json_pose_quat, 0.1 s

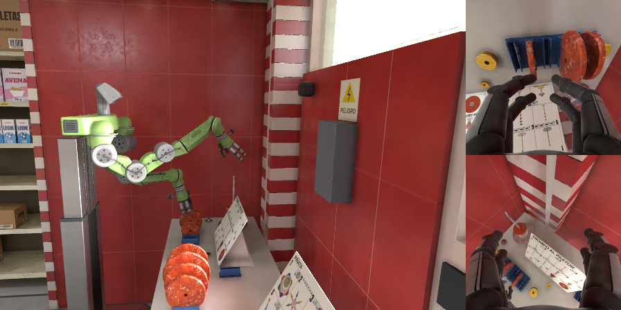R 740 79 554, 50 41 -76, 63 -78 0, 126, tips 18 -74 147, 18 74 147, -18 74 147, -18 -74 147. L 465 140 192, 30 14 -94, 7 98 17, 24, tips 18 20 147, 18 -20 147, -18 -20 147, -18 19 147. Base. Camera 538 -1669 864, 11 98 -17, 99 -11 1
{"right": {"position": [0.740, 0.079, 0.554], "rotation": [0.117, -0.885, -0.314, -0.323], "gripper": 0.126, "thumb": [0.018, -0.074, 0.147], "index": [0.018, 0.074, 0.147], "middle": [-0.018, 0.074, 0.147], "ring": [-0.018, -0.074, 0.147]}, "left": {"position": [0.465, 0.140, 0.192], "rotation": [0.148, 0.048, 0.985, 0.078], "gripper": 0.024, "thumb": [0.018, 0.020, 0.147], "index": [0.018, -0.020, 0.147], "middle": [-0.018, -0.020, 0.147], "ring": [-0.018, 0.019, 0.147]}, "base": [0.000, 0.000, 0.000]}

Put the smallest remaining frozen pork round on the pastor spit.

{"left": {"position": [0.447, 0.130, 0.185], "rotation": [0.135, 0.012, 0.990, 0.022], "gripper": 0.023, "ring": [-0.018, 0.020, 0.147]}}
